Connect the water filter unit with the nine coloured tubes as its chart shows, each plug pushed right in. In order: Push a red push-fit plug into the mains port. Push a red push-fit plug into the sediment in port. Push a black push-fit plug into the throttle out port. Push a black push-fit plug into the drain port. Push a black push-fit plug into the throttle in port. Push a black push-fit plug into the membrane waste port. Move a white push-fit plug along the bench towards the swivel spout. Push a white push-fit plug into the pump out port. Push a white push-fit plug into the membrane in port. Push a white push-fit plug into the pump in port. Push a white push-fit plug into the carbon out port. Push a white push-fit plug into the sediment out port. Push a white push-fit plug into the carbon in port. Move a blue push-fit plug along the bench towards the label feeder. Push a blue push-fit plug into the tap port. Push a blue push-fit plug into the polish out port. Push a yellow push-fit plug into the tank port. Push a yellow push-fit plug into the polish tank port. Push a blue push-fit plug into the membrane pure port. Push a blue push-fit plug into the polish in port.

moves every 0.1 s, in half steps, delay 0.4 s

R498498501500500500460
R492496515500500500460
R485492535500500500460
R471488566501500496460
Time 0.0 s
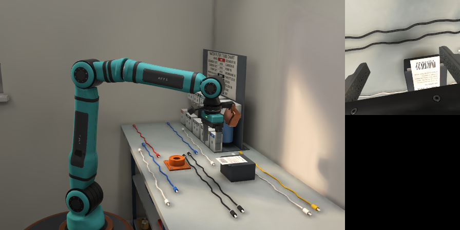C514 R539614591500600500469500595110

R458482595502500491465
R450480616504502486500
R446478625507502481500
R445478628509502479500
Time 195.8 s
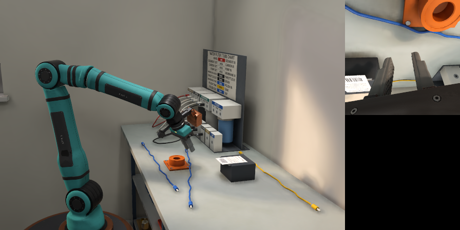C514 R520632631538589526441501581029

R497500570497452503500
R497500570497452503500
R497500570497452503500
R497500571497452503500
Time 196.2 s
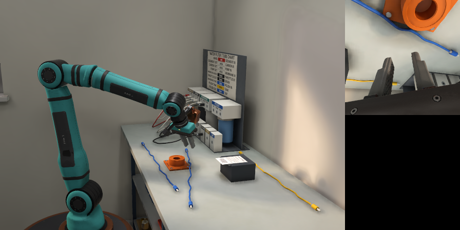C514 R520632643528590534421501561029

R496502574497452503500
R497504576497450503500
R498506580498450501500
R498506582498452501500
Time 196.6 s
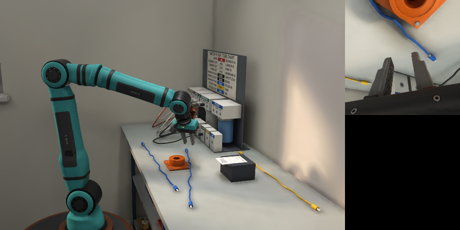C514 R520632655516591538407501537029

R498512580498454501500
R496516574498460501500
R497522561498468501500
R498526544498478501500
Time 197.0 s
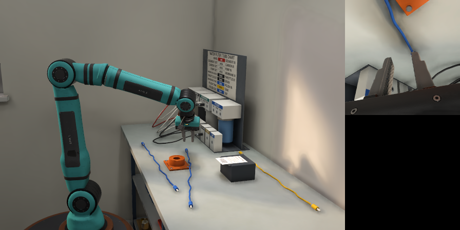C514 R520633668504592539400501509029

R499524525500486500500
hold
R497506505
hold
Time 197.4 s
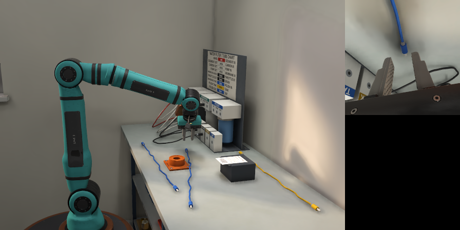C514 R519637679495593537401500486029

R498498501
hold
hold
hold
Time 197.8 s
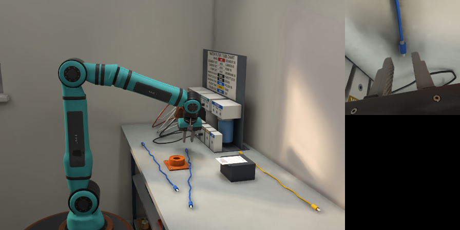C514 R519639682494593537402500482029

hold
R499498498
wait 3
R496504501507500502500
R497512503515498502500
R497516505524496506500
R498516509533496505500
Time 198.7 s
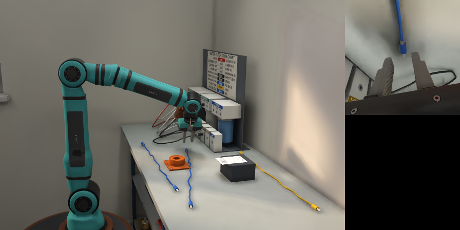C514 R519640682494593537402500482029

R497518511537496506500
R496522514540496507500
R495530520538496508500
R494536523536496509500
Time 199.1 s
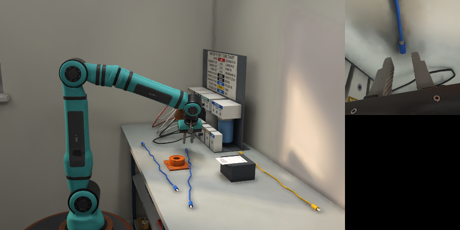C514 R519642682491589545402500481029

R494540524524496506500
R493540521514498504500
R495532518
R495524512502500499500
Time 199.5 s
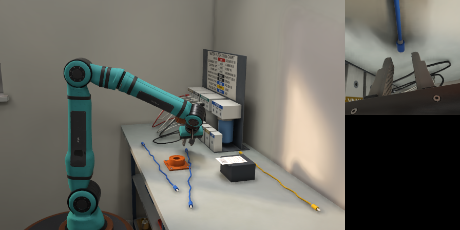C514 R519646685486576563402500478029

R498514507
hold
hold
R498500501
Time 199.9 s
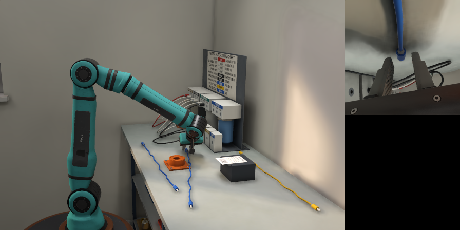C514 R518653688483570569403499477029

R498498501500500500471
hold
R498498501
hold
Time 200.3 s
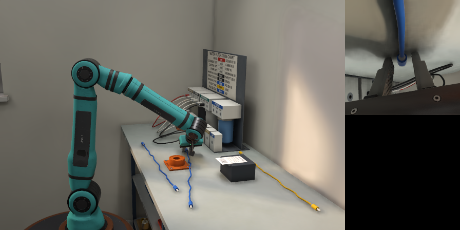C514 R518654689484570570403500477029

hold
hold
R498474501500502500500
R498450501500506500500
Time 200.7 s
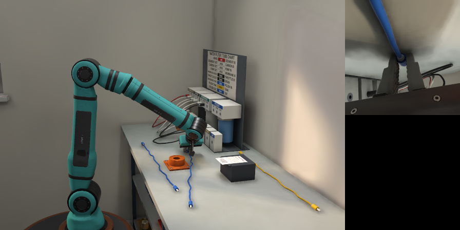C514 R518654689484570570403500477013

R500426500500518500500
R504418499500532500500
R506430498500542500500
R506448498501546498500
R506466498501550498500
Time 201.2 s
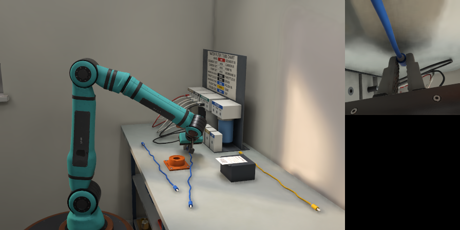C514 R518648689486570570402500481013

R507474496501550498500
R505478496499550498500
R507480496499550498500
R505482496500550500500
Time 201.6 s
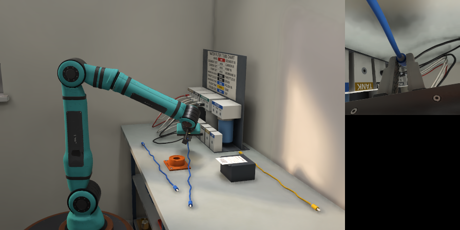C514 R519638689504570572400500506013

R505484496502550499500
R505486495499550498500
R505488495499550498500
R505490495499550498500
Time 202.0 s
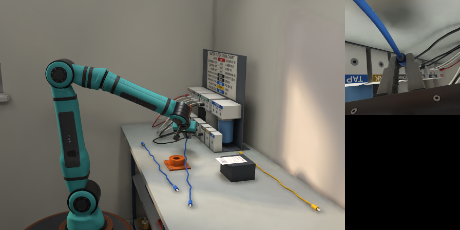C514 R521635688525570567406500535013

R505492495499550498500
R505496495499550498500
R504496493499550498500
R504500493499550498500
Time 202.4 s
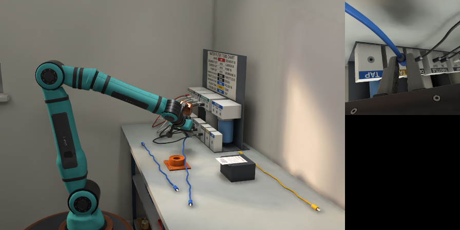C514 R522633687543570557420500560013

R504502493499550498500
R507506494499546498500
R508508498501542498500
R521522502501538498500
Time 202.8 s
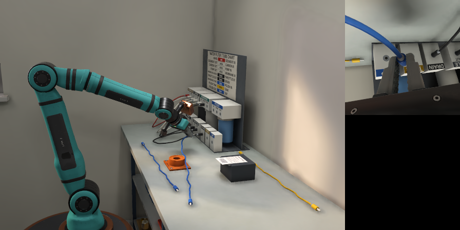C514 R523633686558570542441500581013

R542540509501536498500
R563550515500530500500
R576544520
R574528520
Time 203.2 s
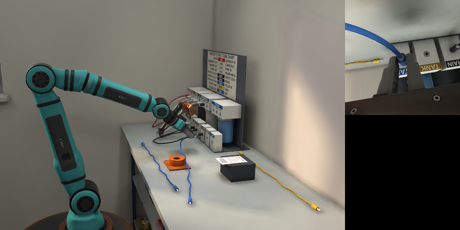C514 R525635686567569526463500593013

R559516517
R538508510
R520502505
hold
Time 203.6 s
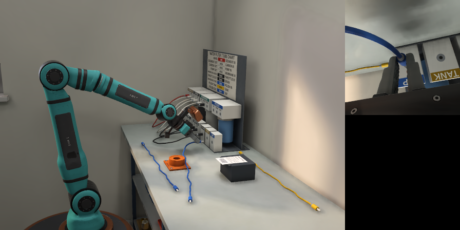C514 R537643689570569517476500597013

hold
hold
hold
hold
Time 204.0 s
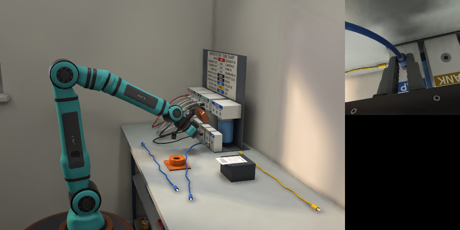C514 R542644690570569517476500597013

R504496499500502500500
R509494502
R511494503499502498500
R511496503
R511496503
R513498502
R515498502
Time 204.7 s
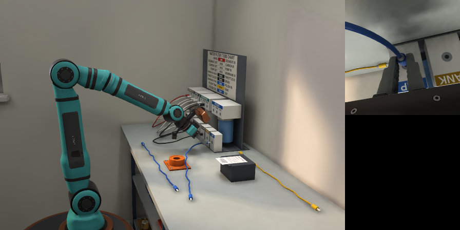C514 R543644691570569517477500597013

R518498503
R518496503
R520498505
R518498503
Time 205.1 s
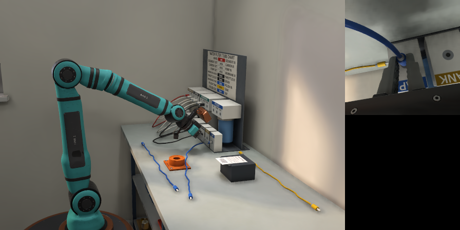C514 R545644691571569516477501597013

R518498503
hold
hold
hold
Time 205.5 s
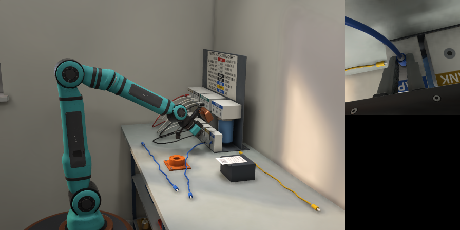C514 R547644692570569516477501597013

R504496499
R501498498501502498516
R499498498
hold
R498496499
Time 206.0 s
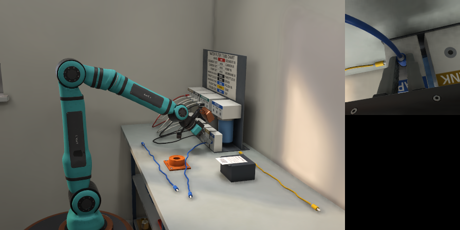C514 R548644692570569516477501597013

R495492497
R486476494
R471456485500502500500
R449436467501508502500
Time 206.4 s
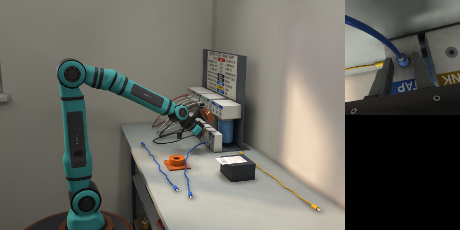C514 R549644692571569516477501597029

R430432445499516504500
R423442420500528506500
R426460400498536509500
R436476393499542511500
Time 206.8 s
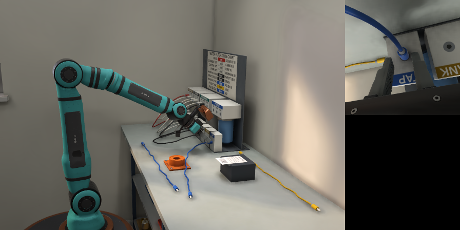C514 R545639690571569515479501598029

R449484394499546511500
R460488395501548510500
R468492397501548510500
R473494398501548512500
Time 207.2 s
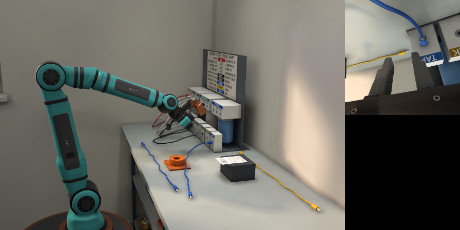C514 R533631675569572502497500600029

R475494399501548512500
R477496398503548512500
R479498398503546510500
R481500397503546510500
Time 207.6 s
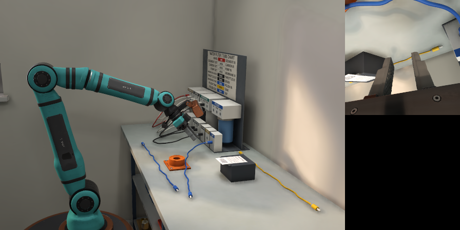C514 R527630658563576485524499597029

R481502397503546510500
R483502395505548509500
R483502395505548509500
R484504394507548509500
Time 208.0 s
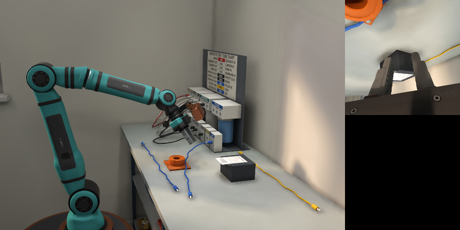C514 R524629640552580472549499587029

R484506394507546509500
R486506394509546508500
R486504394508546506500
R486506392508548506500
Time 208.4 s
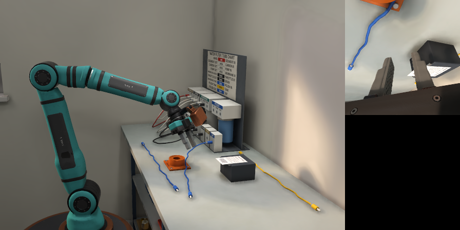C514 R521630623539584462570499571029

R488506391508548506500
R487506389508546506500
R489508389510546506500
R490510386509546504500
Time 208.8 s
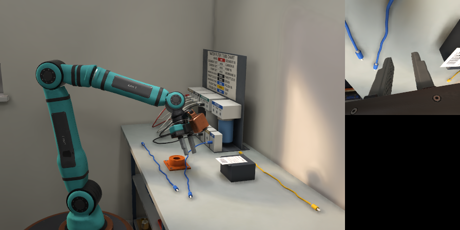C514 R519631605525588459587499550029

R490514386509546504500
R492518392507542502500
R494522406507536502500
R497528432504526501500
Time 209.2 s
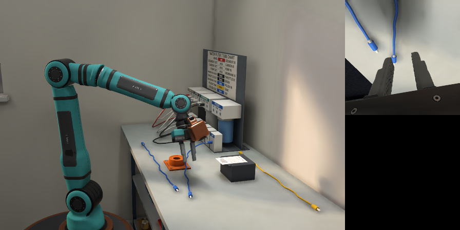C514 R517632587511591459597499525029

R499530459
R498522480500508500500
R498510492
hold
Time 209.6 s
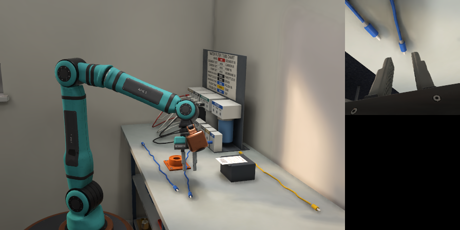C514 R517636571501593463600500503029

hold
hold
hold
hold
